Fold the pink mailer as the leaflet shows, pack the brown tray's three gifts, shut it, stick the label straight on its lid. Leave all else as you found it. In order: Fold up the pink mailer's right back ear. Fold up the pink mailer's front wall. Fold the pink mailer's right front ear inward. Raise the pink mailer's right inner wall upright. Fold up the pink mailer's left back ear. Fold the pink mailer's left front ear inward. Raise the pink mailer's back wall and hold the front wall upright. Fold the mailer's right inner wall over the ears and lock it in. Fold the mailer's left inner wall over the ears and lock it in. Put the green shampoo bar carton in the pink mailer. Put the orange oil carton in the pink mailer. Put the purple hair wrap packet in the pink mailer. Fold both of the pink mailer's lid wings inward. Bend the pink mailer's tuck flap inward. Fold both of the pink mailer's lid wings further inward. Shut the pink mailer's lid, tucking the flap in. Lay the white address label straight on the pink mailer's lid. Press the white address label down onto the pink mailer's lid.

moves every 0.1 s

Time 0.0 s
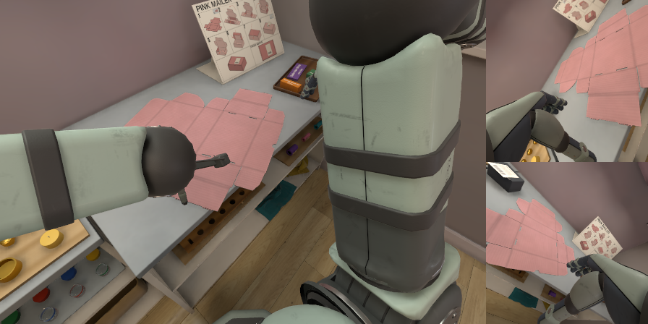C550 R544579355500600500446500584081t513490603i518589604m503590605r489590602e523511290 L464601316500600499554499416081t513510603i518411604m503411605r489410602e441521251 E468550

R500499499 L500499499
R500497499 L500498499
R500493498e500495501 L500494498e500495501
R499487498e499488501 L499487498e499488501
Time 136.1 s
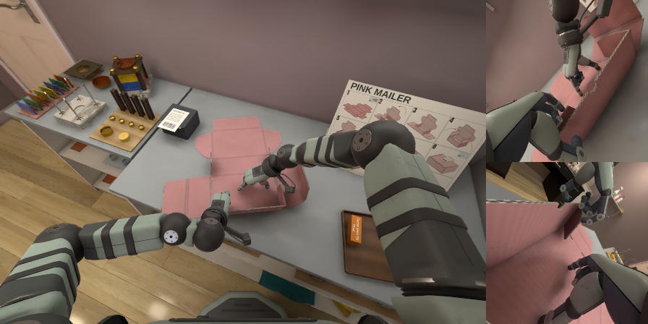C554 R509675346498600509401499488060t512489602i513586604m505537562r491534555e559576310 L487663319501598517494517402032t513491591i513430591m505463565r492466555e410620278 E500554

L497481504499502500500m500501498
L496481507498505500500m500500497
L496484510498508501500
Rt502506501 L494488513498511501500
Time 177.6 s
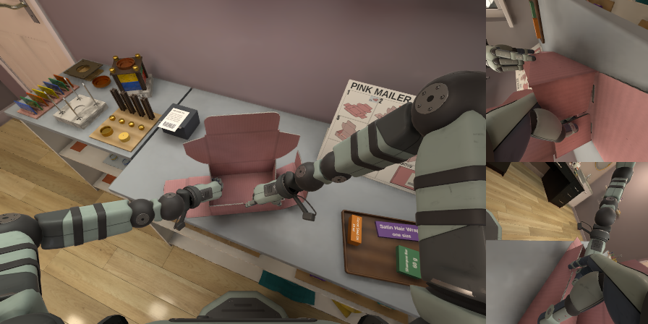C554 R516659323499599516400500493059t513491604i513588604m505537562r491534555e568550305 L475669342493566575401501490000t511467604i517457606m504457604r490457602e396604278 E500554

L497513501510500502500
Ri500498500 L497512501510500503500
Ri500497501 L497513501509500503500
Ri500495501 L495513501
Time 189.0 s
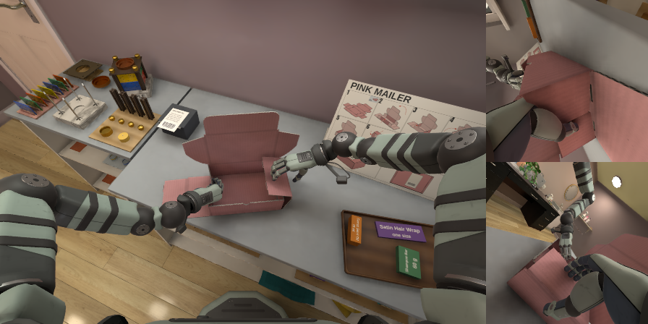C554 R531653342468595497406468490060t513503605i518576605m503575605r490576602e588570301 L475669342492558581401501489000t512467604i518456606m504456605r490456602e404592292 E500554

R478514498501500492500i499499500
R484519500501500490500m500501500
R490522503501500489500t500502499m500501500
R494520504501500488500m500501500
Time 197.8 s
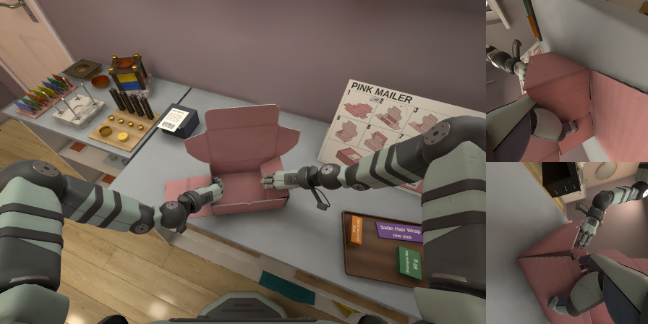C555 R528666344482586547402486487058t513512604i518584604m503581605r489571602e582568302 L475668341491558581401501488000t512466604i518457606m503456605r489457602e409587295 E500554

Rm500501500r500501500
Rt500499500i500500501m500501500r500501500
Rt500499500i500501500m500502500r500502500
Rt500497500i500502500m500503500r500503500
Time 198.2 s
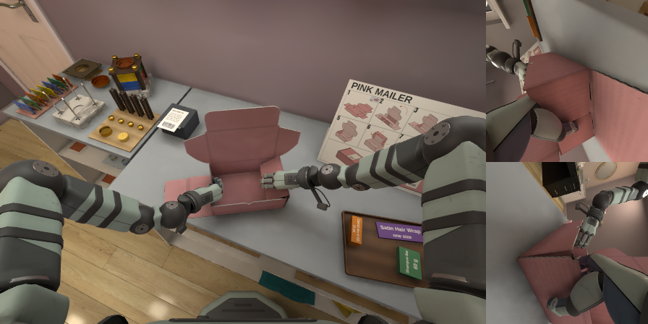C555 R528666344481586547402486487062t513510604i518586604m503583605r489573602e582568302 L475668341491558581401501488000t512466604i518457606m503457605r489457602e409587295 E500554

Ri500502500m500503500
hold
Rt500497500i500497501m501501500r500502500
Rt500495500i499491501m501500500
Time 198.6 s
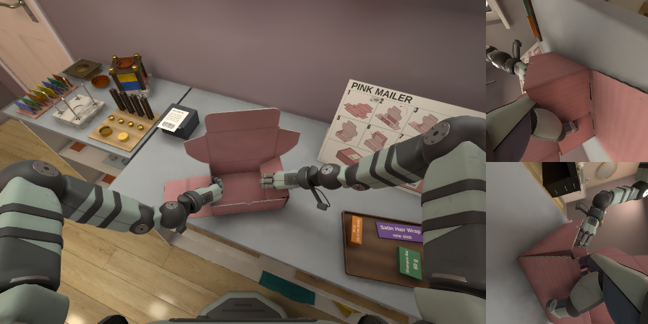C555 R528666344482586547402486487066t512507604i518587604m503585605r489575602e582568302 L475668341491558581401501488000t512466604i518457606m503457605r489457602e409587294 E500554

hold
R500499499t500507500i499494502m500498501r501503500
R501499499t501520498i500491502m500495500
Rt502529495i500485503m500491500 Lt505468482i498520490
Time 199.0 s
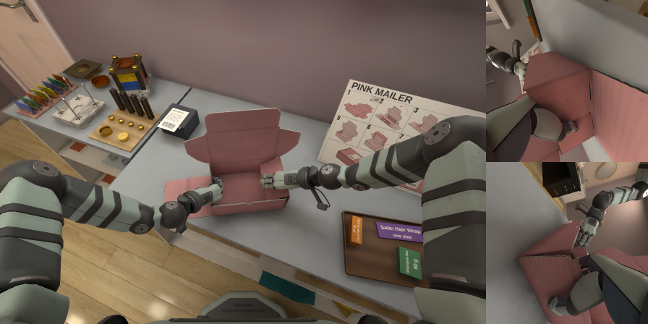C555 R528666344482586547402486487058t513513604i518585605m503582605r490578602e582568302 L475668341491558581401501488000t512466604i518457606m503457605r489457602e409587295 E500554

R501500499i500482502r500501500
Rt501517497i499484502m500492500
Rt501510499i499487501m500495500r500497500
Rt500504500i499490501m500497500
R502500500499500500500t500502500i499493501m500499500
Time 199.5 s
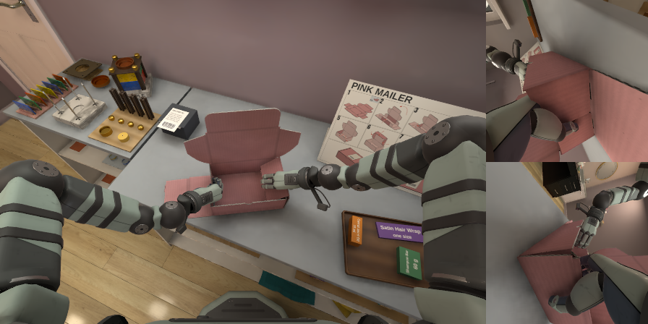C555 R528666344482586547402486487056t512514604i518584605m503580605r490576602e582568302 L475668341491558581401501488000t512466604i518457606m503457605r489457602e409587294 E500554

R508505502496499499500t500501500i499494501
R512508504492499498500t500501500i499495501
R510506504487499497500t500499500m500499500
R506503503484500496500t500489500i499486501m500491500r499500500
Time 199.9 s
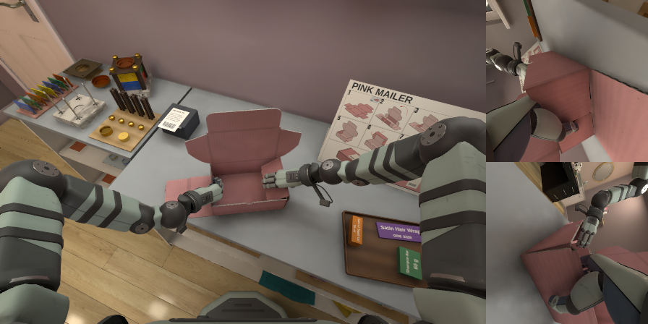C555 R530667344482591537402486486060t513514604i518589604m503585604r490577602e582569303 L475669341491558581401501488000t512466604i518457606m503456605r489456602e409587295 E500554

R504502503484500495500t500489500i499483502m500488501
R504502502488500496500i499481501m500487501
Ri499481501m500487501
R506504501i499481501m500487500
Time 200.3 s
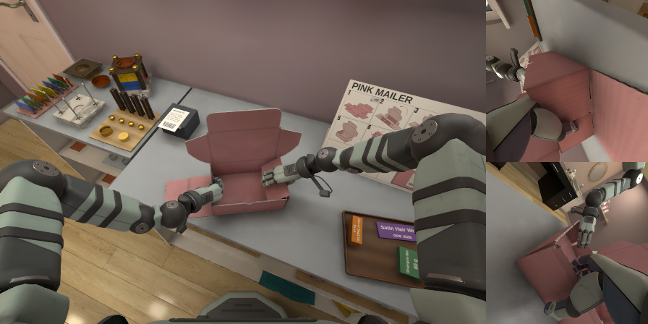C555 R529667344485596522402487487065t512504604i518583604m503580605r489576602e579568304 L475669341491558581401501488000t512466604i518457606m503456605r489456602e410587295 E500554

R507504501499501498500i499481501m500487500
R507504501499501498500i499482500m500488499
Rr501500500
R501499499
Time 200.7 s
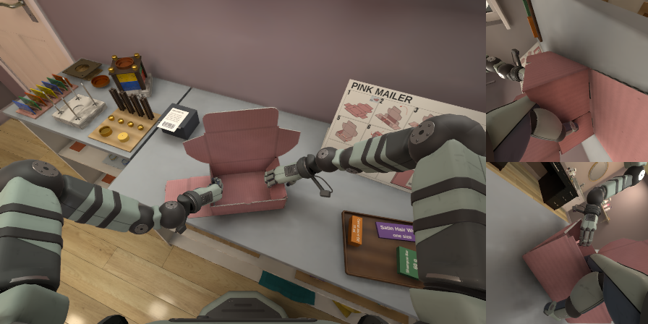C555 R530668344486597521401489488053t513503604i517569605m504569605r489576602e578569304 L475668340492558581401501489000t512466604i518457606m503457605r489457602e409587294 E500554

Ri500495500m500500501
Ri500497500m500502500
Ri500498501m500503501
R500499499500500500500i500499501m500505500 L500499499500500500500
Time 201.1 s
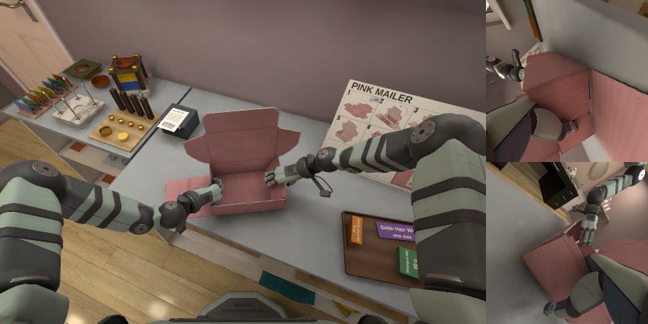C555 R530668344487597521401489488054t513503604i518570606m503571605r490576602e578568304 L475668340492558581401501489000t512466604i518457606m503457605r489457602e409587294 E500554

Ri500500501m500505500
Ri499500500m500504500 L500500499
Ri499501500
hold
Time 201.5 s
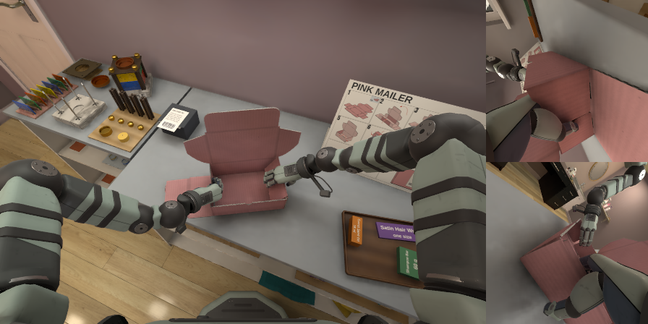C555 R530668344487597521401489488058t513503604i517573606m503575605r490576602e578568304 L475668340492559581401501489000t512466604i518457606m503457605r489457602e409587294 E500554

Ri500501500
Ri500500499
Ri500500499
R499499499
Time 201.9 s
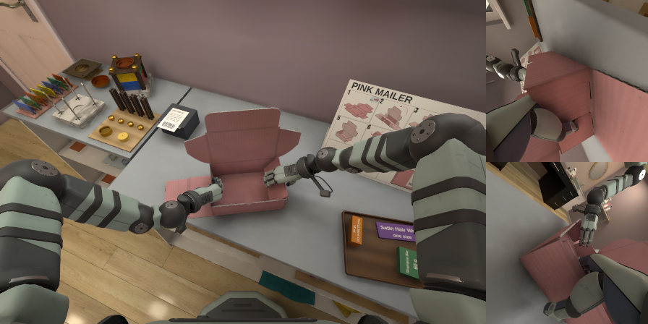C555 R530668344487597521401489488059t513503604i517575605m503575605r490576602e578568304 L475668340491559581401501489000t512466604i518457606m503457605r489457602e409587294 E500554

R494494497499500500500i501499500
R489490496496500499500 Lt505467481
R490492498491499498500
R494495500487498498500
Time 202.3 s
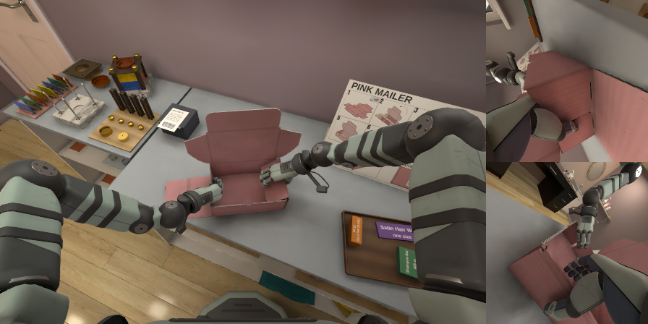C555 R527665344488599512401490488059t513503604i518574605m503575605r490576602e576566305 L475668340492559581401501489000t512466604i518457606m503456605r489456602e409587295 E500554

R497496500486498500500
R499494499489499502500i500501500
R500492497494500504500
R501491497498500505500
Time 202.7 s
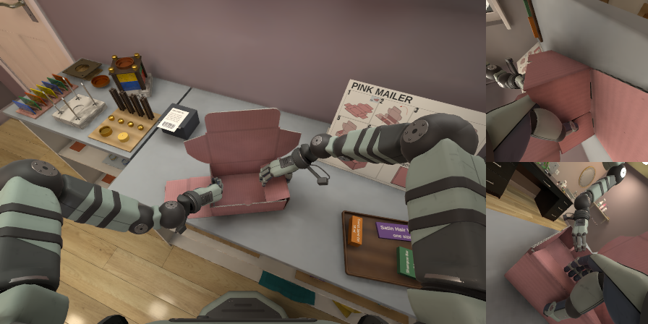C555 R526662343485599498402485489061t512502604i518575605m503576605r490576602e576569305 L475668340492559581401501489000t512466604i518457606m503457605r489457602e409587294 E500554

R501494498500500504500
hold
hold
Lt504470483i498519491m501508495
Rt500502500 L500503500t503474486i498517492m501507496r501504498
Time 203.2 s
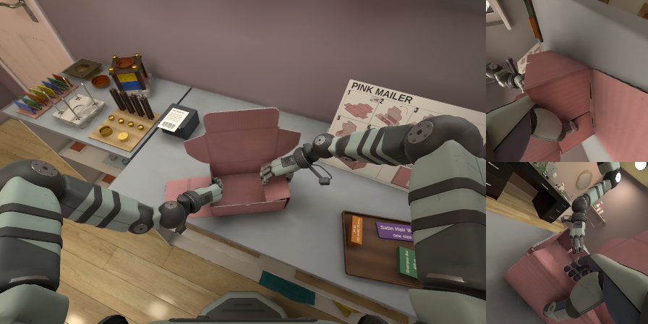C555 R526662343482598498402482489061t513502604i518576605m503576605r490576602e577569304 L475668340492558581401502489000t512466604i518457606m504456605r489457602e409587294 E500554

L500506500t503476488i498515493m500506496r501504499
L499507501502500500500t502478490i499514494r501503499
L499507501503500501500t502480491i498513494m499505497
L498508502t502481492i498512495m500504498
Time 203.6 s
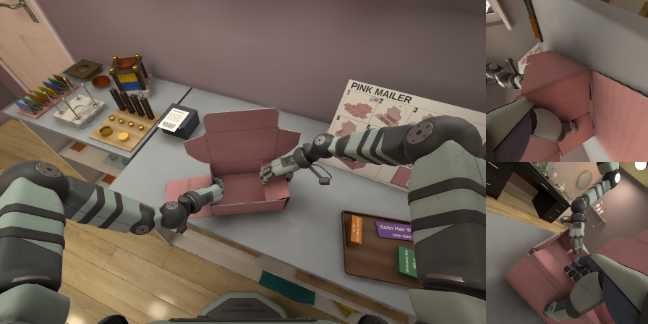C555 R526662343482598498402482489061t512502604i518576605m503576605r490576602e577570305 L475669341492558581401502489000t511466604i514456606m503456605r490457602e409588295 E500554

Rt500502500 L497509502504500501500t503482492i502510496m501504498
Rm500499499 L496509502505500501500t503484494i503512496
L496509503505500502500t503485494m501504498
Rt501503501i500500501 Li500512495r500503499
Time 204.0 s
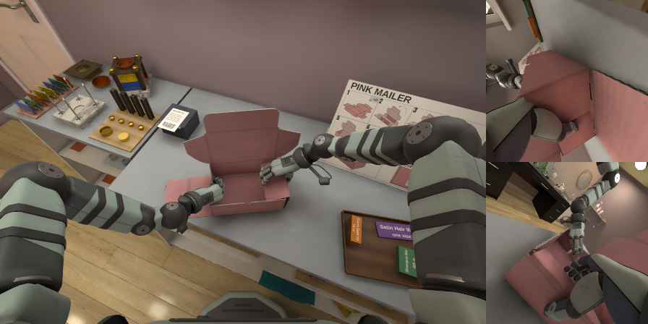C554 R526662344482598498402482489061t512502604i518576605m503576605r490576602e577570306 L476669342493556582401502489000t513467604i519456606m504456605r490457602e410589296 E500554

Lt502485494r500502499
Rm500500501 Li498511496
hold
Ri500499500
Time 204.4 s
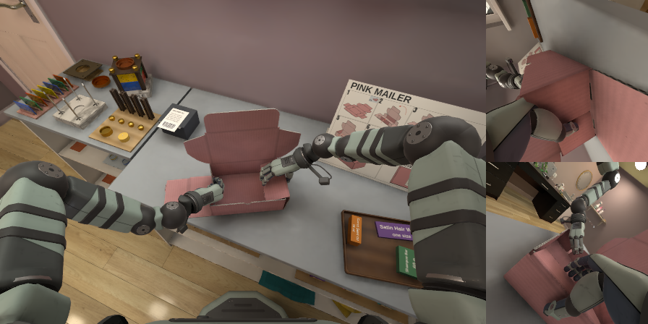C554 R526662344482598498402482488060t512503605i518576606m503576605r490576602e577570306 L476669342492556582401502489000t512467604i518456606m504456605r489457602e410589296 E500554

Rt501502500
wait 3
Rt501502499i500499499
hold
L496509502505500501500
L496509503506499501500
L496509503506499502500
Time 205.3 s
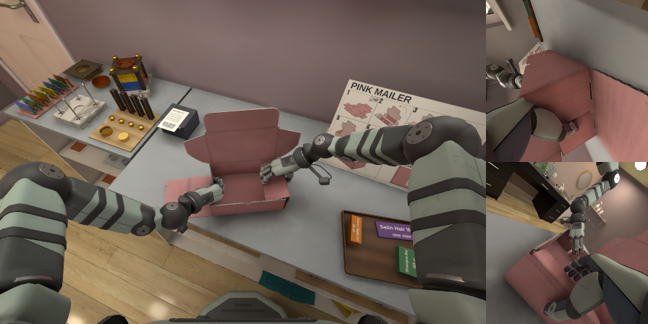C554 R526662344482598498402482488060t513503604i518575605m503576605r490576602e577570306 L476669342492555583401503489000t512467604i518456606m504456605r489457602e410589296 E500554

Ri500500501 L496509503506500502500
Rt501502501 L496509503507500502500
L495509503
hold
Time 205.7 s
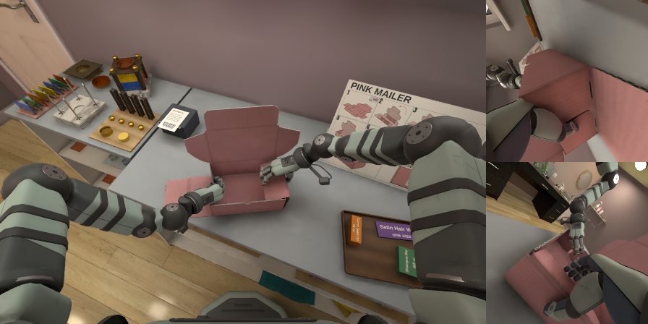C554 R526662344482598498402482488060t513503604i518576606m503576605r490576602e577570306 L475668342492553584401503489000t512467604i518457606m504456605r489456602e410590296 E500554

hold
Rt500503500i500500499
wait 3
Rt500502500i500498500
R498501499500501499500t500506500i500495500m500499499r500496500
R497501497500501498500t501516499i500490500m500496499r500493500
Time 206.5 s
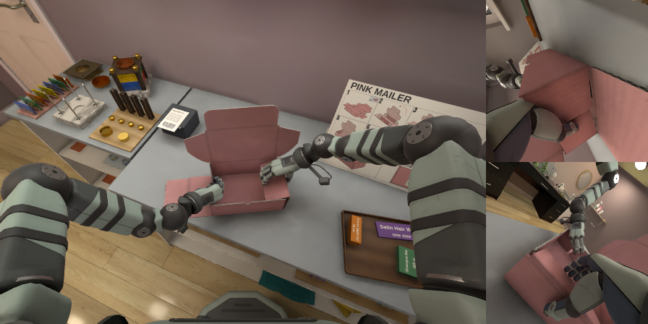C554 R526662343483598499402483489059t512503604i518574605m503576605r490576602e577570306 L475668342492553584401502489000t512467604i518457606m504456605r489456602e410590296 E500554

Rt502525498i500486500m500493500
Rm500494500
R498500499t503517498i500490499m500494500r500497500
R496500499t503510499i500496500m500497500r500495500
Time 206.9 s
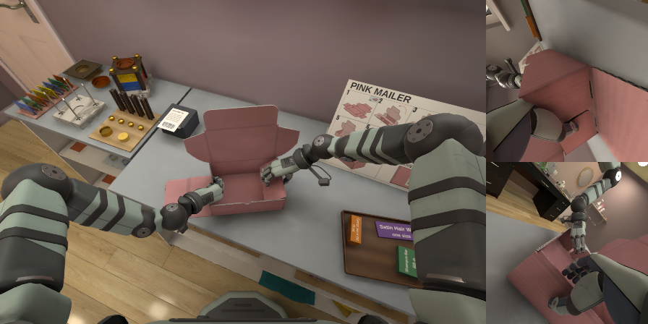C554 R526662343484599499402484490041t511512605i518564605m503569605r490569602e576569306 L475668342492553584401502489000t512467604i518457606m504456605r489456602e409590296 E500554

Rt503506499i500499500m500499500
Rt503503500i500502500m500501500
Rt503502500i500503500m500502500
Rt503502500m500502500
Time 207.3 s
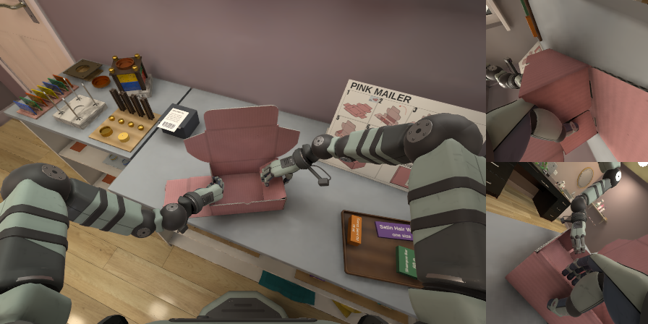C554 R526662343484599499402484489044t511509605i518565605m503568605r490565602e576569306 L475668342492553584401502489000t512467604i518457606m504456605r489456602e410590296 E500554

Rt503502500i500502500
Rm500501500
Rt502502500i500502500
Rm500501500
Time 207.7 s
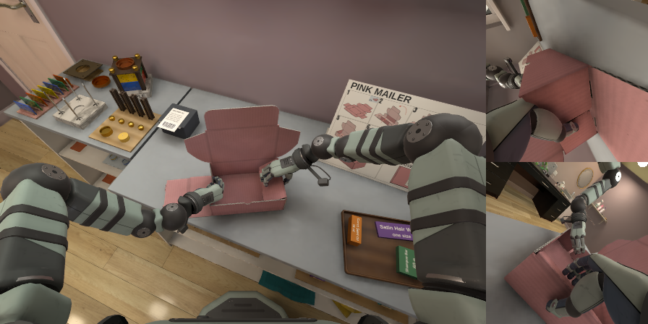C554 R526662343484599499402484489048t512508605i518567605m503570605r490565602e576569306 L475668342492553584401502489000t512467604i518457606m504456605r489456602e410590296 E500554

hold
Rt502502500
hold
R499503500500501498500
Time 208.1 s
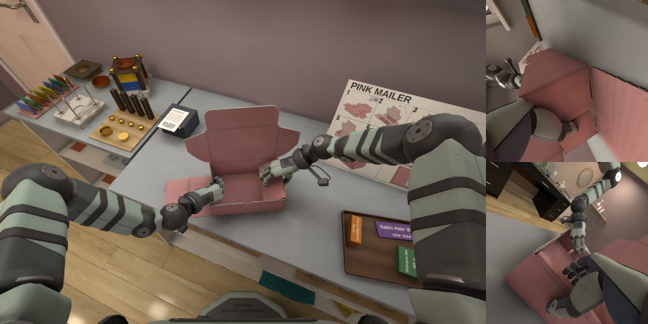C554 R526662343484599499402484489049t512507604i518567605m503570605r490565602e576569306 L475668342492553584401502489000t512467604i518457606m504456605r489456602e410590296 E500554

R500505500500501495500t501502500
R500507501500500493500
R500509501500500492500
R501510501501500493500i500501500r500499500
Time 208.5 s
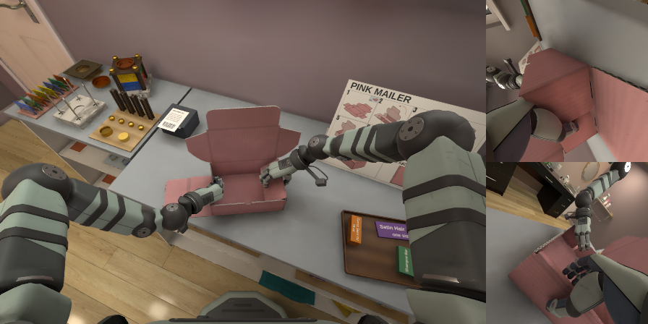C554 R526665343492600499401492490048t512508604i518567605m503570605r490565602e573568307 L475668342492553584401502489000t512467604i518457606m504456605r489456603e410590296 E500554

R501508501501500494500r499500500
R500505501i500503500r499507500
Rt500497500i500505500m500503500r500510500
Rr500511500
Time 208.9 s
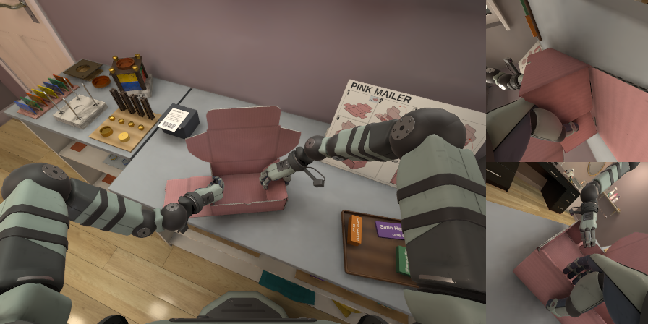C554 R527667343498600500401498490049t513508604i518570605m503571605r489570602e570568307 L475668342491553584401502488000t512467604i518457606m504456605r489456603e410590296 E500554

Rr500505500
Rt500499500i500502500r500501500
Rr500498500
Ri500501501
